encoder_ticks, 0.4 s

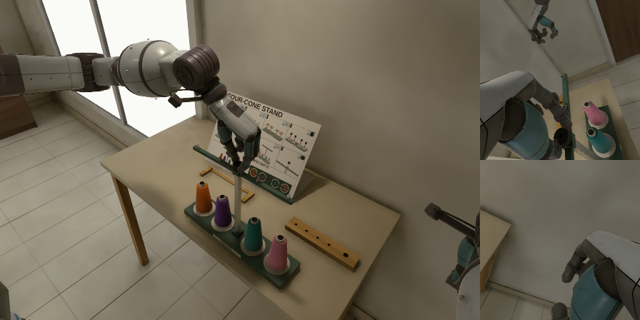R joints 87 68 -79 90 66 -49 28, 776 -497 242, -1 -1 -100, 100 0 -1, 20, tips 24 30 133, 25 87 135, 9 54 93. L joints 79 42 -65 122 67 -69 12, 577 -8 310, 1 0 -100, -48 88 0, 0, tips 7 -45 153, 37 -74 155, 9 -55 87. Torso joints 520. Base. Camera 204 -492 789, 49 62 -61, 79 -61 1
3044,2823,1145,3068,2799,1489,2368,20,24,30,133,25,87,135,9,54,93,2948,2520,1306,3431,2806,1265,2190,0,7,-45,153,37,-74,155,9,-55,87,520,0,0,2048

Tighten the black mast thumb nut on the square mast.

3044,2824,1146,3068,2799,1489,2369,21,24,29,133,25,87,135,9,54,92,2948,2520,1306,3430,2806,1265,2189,6,6,-39,153,39,-79,155,9,-55,87,520,0,0,2048
